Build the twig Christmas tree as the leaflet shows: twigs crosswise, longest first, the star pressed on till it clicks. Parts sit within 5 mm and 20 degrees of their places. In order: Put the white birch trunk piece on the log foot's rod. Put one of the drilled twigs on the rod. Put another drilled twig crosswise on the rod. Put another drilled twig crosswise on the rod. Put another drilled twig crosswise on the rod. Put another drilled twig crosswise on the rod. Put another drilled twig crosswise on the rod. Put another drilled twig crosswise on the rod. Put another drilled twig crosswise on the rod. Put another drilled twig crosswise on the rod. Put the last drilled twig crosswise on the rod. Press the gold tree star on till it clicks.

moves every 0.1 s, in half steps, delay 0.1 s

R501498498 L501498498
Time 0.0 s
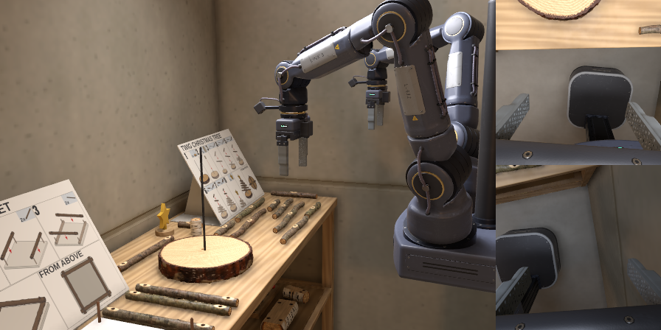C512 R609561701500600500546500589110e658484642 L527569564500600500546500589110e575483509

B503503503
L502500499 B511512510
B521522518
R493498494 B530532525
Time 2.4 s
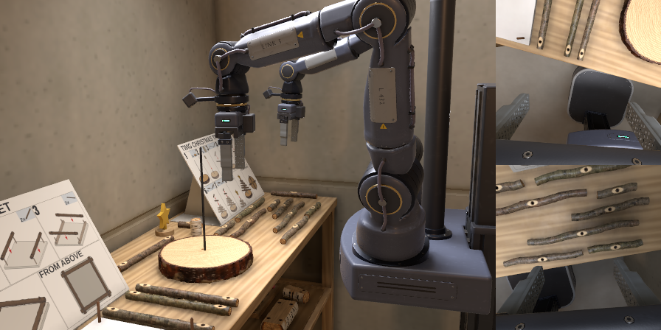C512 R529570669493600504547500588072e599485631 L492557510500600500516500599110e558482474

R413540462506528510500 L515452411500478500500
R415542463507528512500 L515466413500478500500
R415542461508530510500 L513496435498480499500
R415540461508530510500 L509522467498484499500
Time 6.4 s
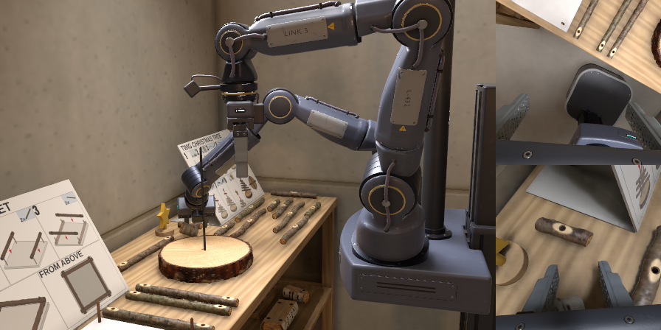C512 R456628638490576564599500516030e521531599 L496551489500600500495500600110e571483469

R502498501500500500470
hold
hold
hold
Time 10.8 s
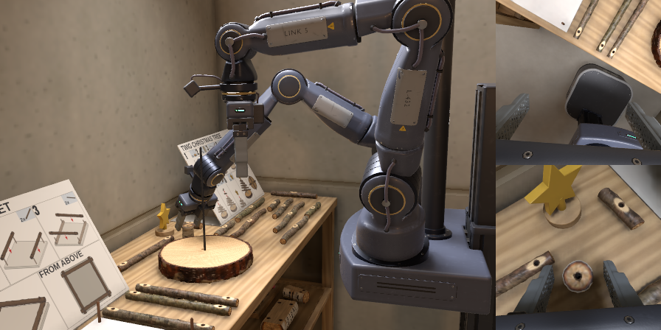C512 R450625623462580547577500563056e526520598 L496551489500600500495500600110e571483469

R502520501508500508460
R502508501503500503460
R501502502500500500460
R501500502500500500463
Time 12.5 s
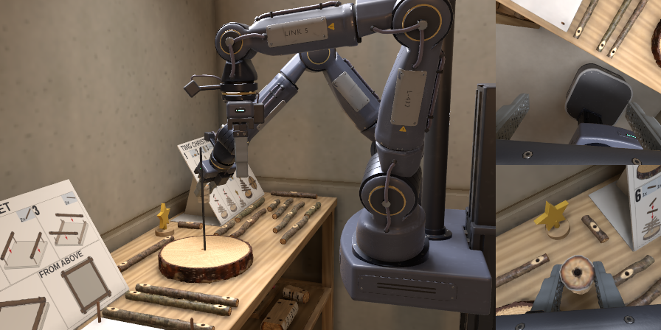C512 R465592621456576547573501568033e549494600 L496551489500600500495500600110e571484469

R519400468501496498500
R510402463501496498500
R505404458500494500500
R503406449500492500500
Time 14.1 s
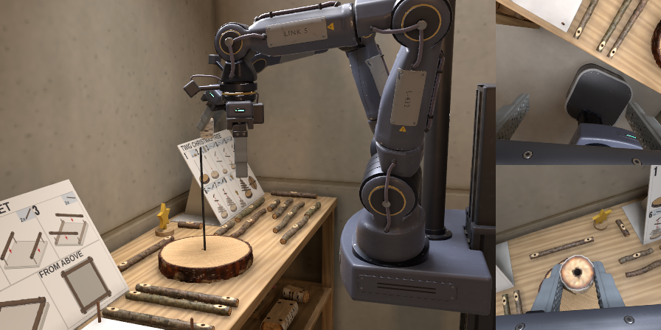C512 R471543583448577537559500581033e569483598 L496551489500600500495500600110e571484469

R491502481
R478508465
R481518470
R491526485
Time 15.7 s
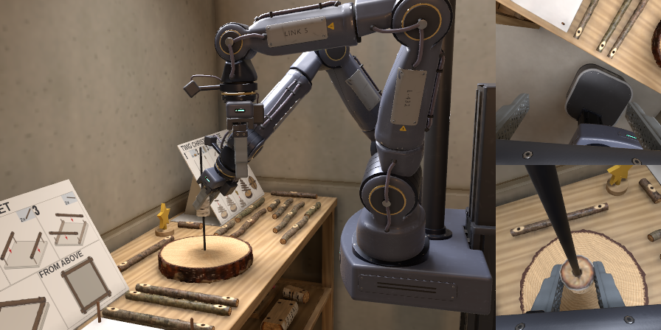C512 R467596577448576538559500581033e549496581 L496551488500600500495500600110e571483469

R503594503
R503580503
R501554502
R501534502
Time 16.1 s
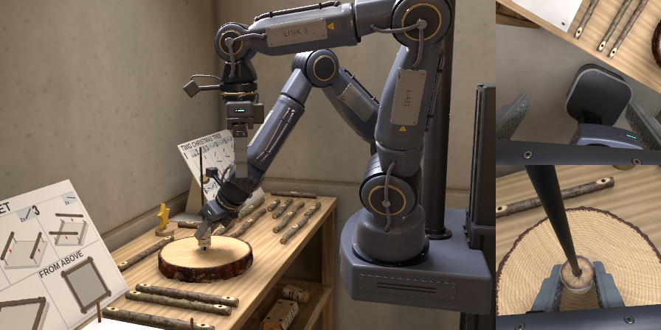C512 R467617577448577538559500581033e540508570 L496551488500600500495500600110e571483469

R503514503500500500500
hold
hold
R501498502500500500500
hold
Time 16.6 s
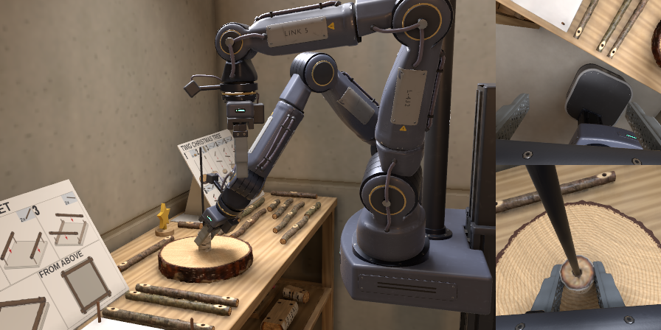C512 R467618577447576538558500581033e540508569 L496551489500600500495500600110e571483469

hold
hold
R502498501
hold
hold
hold
R502498501500500500523
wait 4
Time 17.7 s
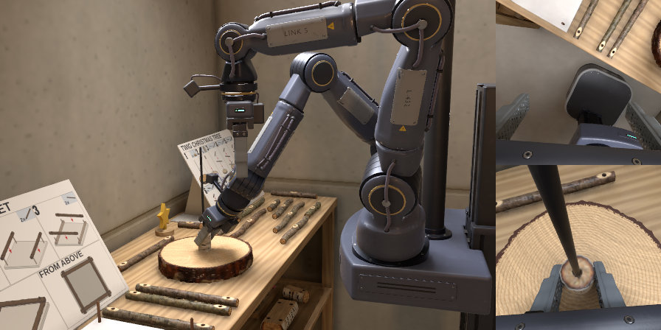C512 R467618577448576538559500581048e540508569 L496551489500600500495500600110e571483469

hold
R509496498
R529484483
R547464471498498499500
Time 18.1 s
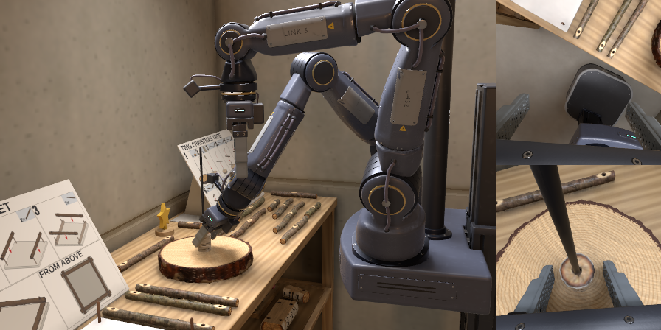C512 R469616575447576538558500581056e542507568 L496551489500600500495500600110e571483469

R554438477499490498500
R552416493499480496500
R540402513497470495500
R530398529497466495475
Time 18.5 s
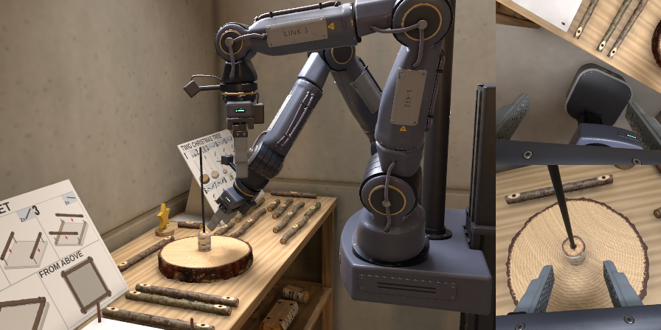C512 R478602572445578531549500587056e551497573 L496551488500600500495500600110e571483469

R526400534498464493500
R526398536498464493500
R529402541500464494500
R532406550500464494500
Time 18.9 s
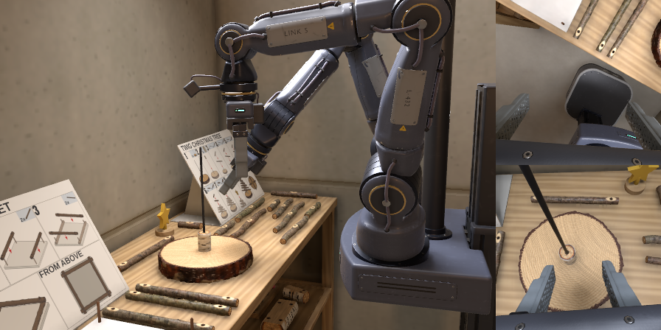C512 R485578580443581512520500598038e572482604 L496551489500600500495500600110e571483469

R536418559500466494500
R541428571500466494500
R547442581500468494500
R547454587500472494500
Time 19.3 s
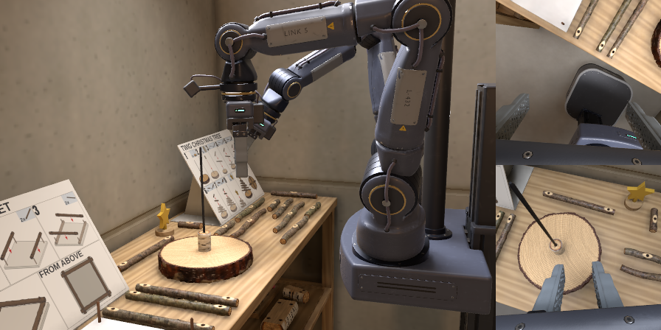C512 R493562595445583498495500600031e593482621 L496551489500600500495500600110e571483469

R548468591502474494500
R549478596502476494500
R550488598501478496500
R552496601501480496500
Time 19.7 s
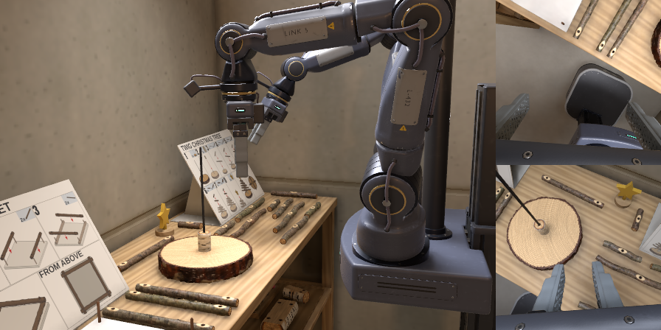C512 R504557616449585488478500597031e608483624 L496551489500600500495500600110e571483469

R550504598503482497500
R549508602503482497500
R549514598502482494500
R547520597502482494500
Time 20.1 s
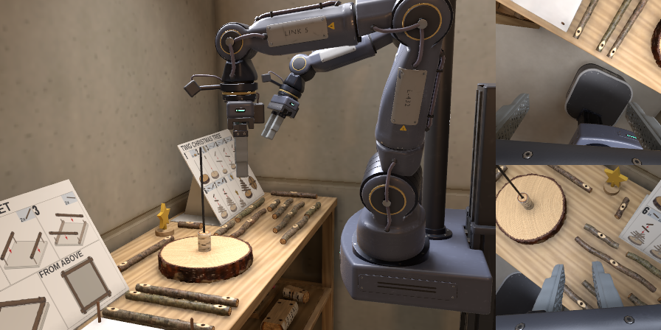C512 R513558635453586483467500594031e612483623 L496551489500600500495500600110e571483469

R549528598503478497500
R547536595503476497500
R545548588503474495500
R542560584505472495500
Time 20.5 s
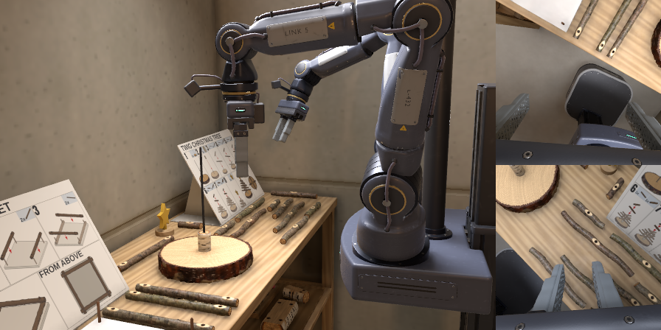C512 R523565656459588477452501588031e605483625 L496551489500600500495500600110e571483469

R537574572505468495500
R532588558505464495500
R524598542505464495500
R518604527505464495500
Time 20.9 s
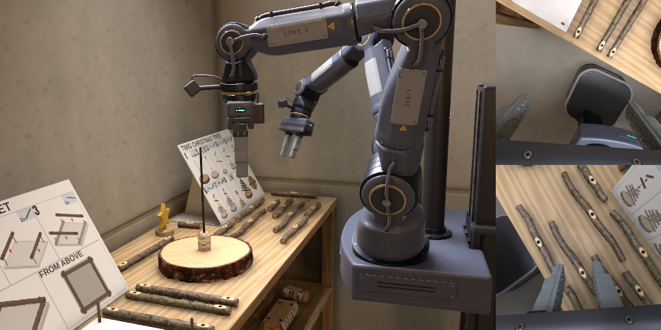C512 R530583671469590470431500573031e590487634 L496551489500600500495500600110e571483469

R513608520505464497500
R512610516505464497500
R511604513507466498500
R510600511507468498500
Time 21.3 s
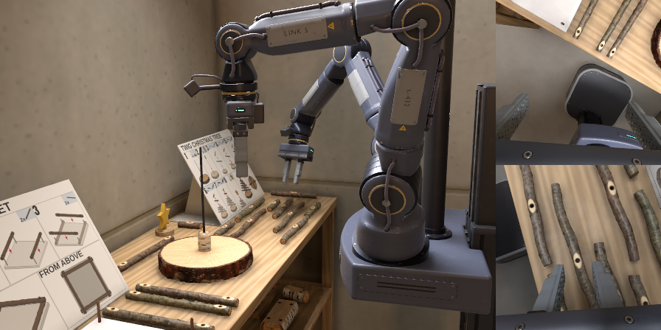C512 R532607675480592466414500551031e577497646 L496551489500600500495500600110e571483469

R507578506507476498500e461544529
R504554501504484499500e471532517
R502524501502492501500
R502506501
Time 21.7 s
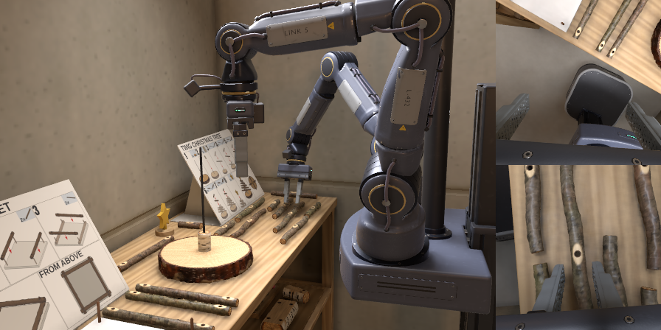C512 R533623676487593466407500536031e569508654 L496551489500600500495500600110e571483469

hold
hold
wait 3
R501496498
hold
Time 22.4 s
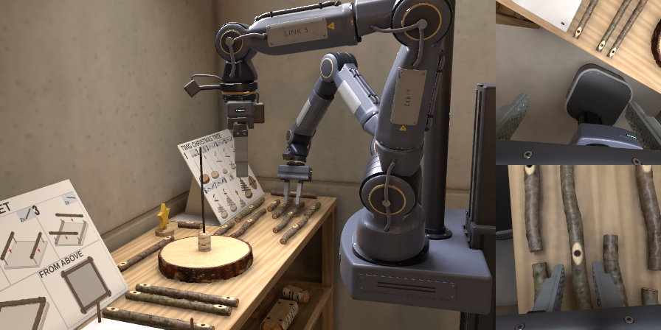C512 R533622677487593466407500536031e569508654 L496551489500600500495500600110e571483469

hold
R502502499
R502518499500498500500
R503534497
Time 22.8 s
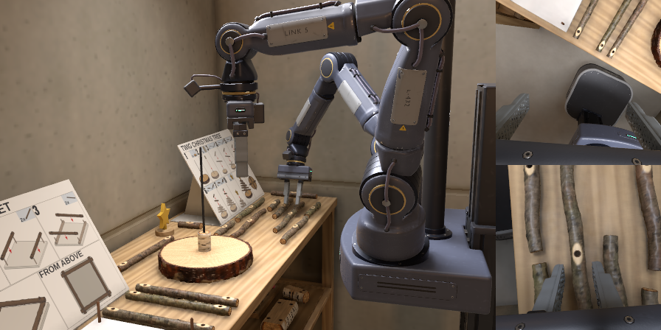C512 R533623676487593466407500536031e569508653 L496551489500600500495500600110e571483469

R501540496500498500500
R501540496500498500469
R501526498
R502510499
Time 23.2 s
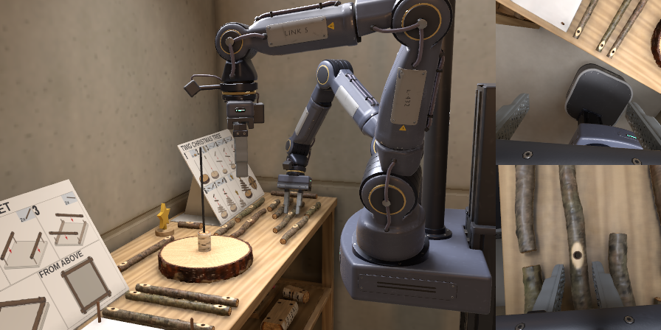C512 R533632676488593466406500535031e566514657 L496551489500600500495500600110e571483469

R502502499502500501500
hold
R501498498
hold
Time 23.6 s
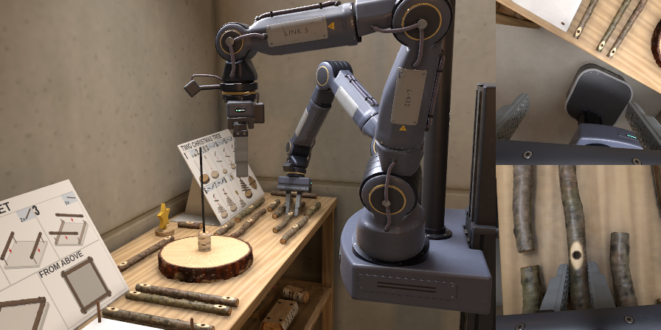C512 R533632676488593467406500535020e566514657 L496551489500600500495500600110e571483469

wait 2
R499464496
R497430489
R488414468
R478416442
